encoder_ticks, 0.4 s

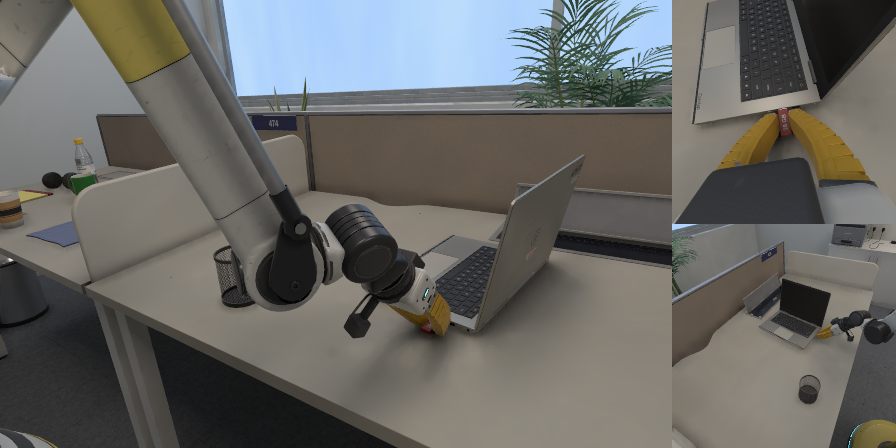R joints 31 45 159 19 54 -30, 613 -271 12, 64 -8 -77, -13 -99 0, 13. Torso joints 20. Camera 60 -511 407, 75 57 -34, 58 -81 -8
2400,2555,3857,2260,2661,1711,13,20

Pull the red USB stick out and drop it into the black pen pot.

2424,2530,3914,2276,2671,1684,6,19
